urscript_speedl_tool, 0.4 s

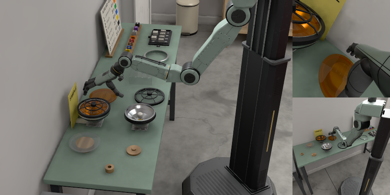R -245 1372 2093, -2 100 0, -99 -2 12, 115, tips 19 -44 126, 28 156 126, 5 156 126, -16 156 122. Base. Camera 1404, 0 55 84, 100 1 0

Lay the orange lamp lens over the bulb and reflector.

speedl(in_tool([0.000, 0.001, 0.011, 0.00, 0.00, 0.00]), a=5)
rq_move(0)
set_thumb([0.000, 0.000, 0.000])
set_index([0.000, -0.003, 0.003])
set_middle([0.000, -0.003, 0.003])
set_ring([0.000, -0.003, 0.001])
set_base([0.000, 0.000, 0.000])
